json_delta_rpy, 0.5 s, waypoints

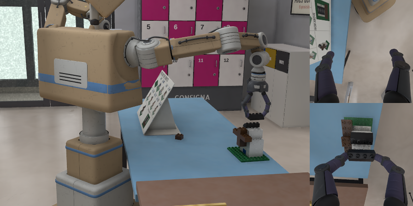R 408 -562 191, 1 0 -100, 74 -67 0, 56, tips 0 -37 146, 0 36 146. L 309 239 296, 0 0 -100, -86 50 0, 126, tips 0 75 146, 0 -73 147. Base. Camera -1112 -1139 629, 78 57 -24, 59 -81 1

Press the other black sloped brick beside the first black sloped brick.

{"right": {"position": {"x": 1.6, "y": 1.2, "z": -34.9}, "grip": 0.33, "thumb": {"thumb_x": 0.0, "thumb_y": 35.3, "thumb_z": -12.0}, "index": {"index_x": 0.0, "index_y": -51.0, "index_z": -23.0}}, "left": {"position": {"x": 0.2, "y": 0.0, "z": -0.1}, "thumb": {"thumb_x": 0.0, "thumb_y": 0.6, "thumb_z": 0.1}, "index": {"index_x": 0.0, "index_y": -0.1, "index_z": 0.1}}, "base": {"forward": 0.1, "left": 0.1, "turn_left": 0.0}}
